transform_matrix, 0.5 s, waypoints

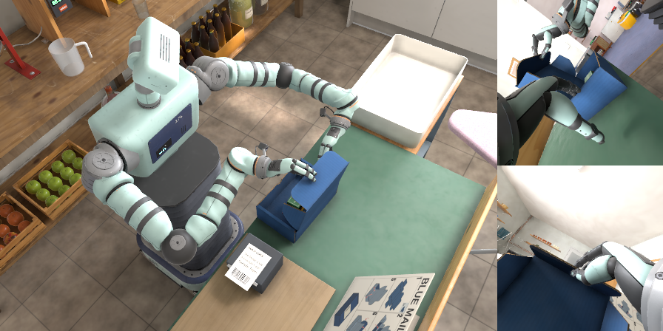R 552 99 221, 80 37 -47, 52 -3 86, 1, tips 15 39 103, 18 51 107, -1 54 108. L 516 271 64, 18 -42 -89, -9 90 -44, 81, tips 13 10 103, 18 -85 105, 3 -89 105. Base. Camera 842 -472 1175, -38 43 -82, 80 60 -6
right matrix: -0.306 0.516 0.800 0.552 0.927 -0.030 0.373 0.099 0.217 0.856 -0.469 0.221; gripper: 0.001; thumb: 0.015 0.039 0.103; index: 0.018 0.051 0.107; middle: -0.001 0.054 0.108
left matrix: -0.979 -0.091 0.184 0.516 -0.161 0.895 -0.416 0.271 -0.127 -0.437 -0.891 0.064; gripper: 0.081; thumb: 0.013 0.010 0.103; index: 0.018 -0.085 0.105; middle: 0.003 -0.089 0.105
base: 0.000 0.000 0.000

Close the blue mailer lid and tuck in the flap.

right matrix: -0.299 0.537 0.789 0.555 0.928 -0.031 0.372 0.100 0.224 0.843 -0.489 0.218; gripper: 0.044; thumb: 0.007 -0.008 0.104; index: 0.018 0.049 0.106; middle: -0.001 0.052 0.108
left matrix: -0.980 -0.090 0.180 0.516 -0.157 0.902 -0.402 0.271 -0.126 -0.422 -0.898 0.060; gripper: 0.070; index: 0.018 -0.074 0.107
base: 0.000 -0.001 0.000
